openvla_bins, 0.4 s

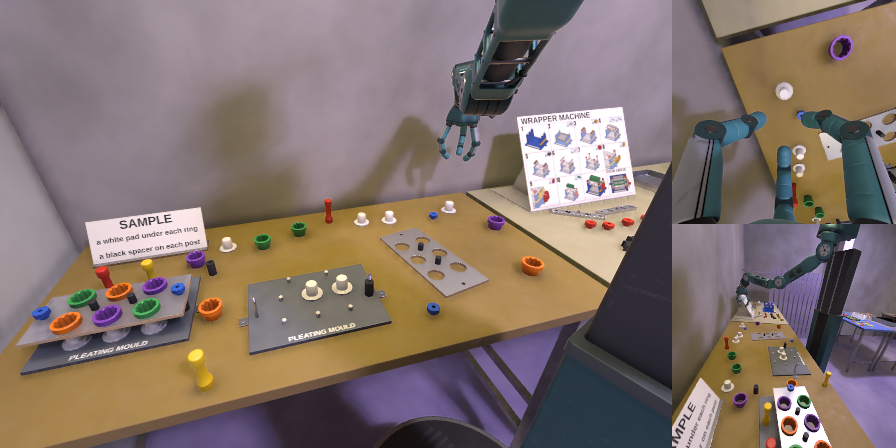R 384 -221 1001, 3 87 49, -47 44 -76, 48, tips 0 -33 153, 28 16 152, -28 16 153. Base. Camera 511, -3 -87 -49

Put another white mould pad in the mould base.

129 157 144 128 128 128 83 128 128 128 128 128 128 128 128 128 128 128 128
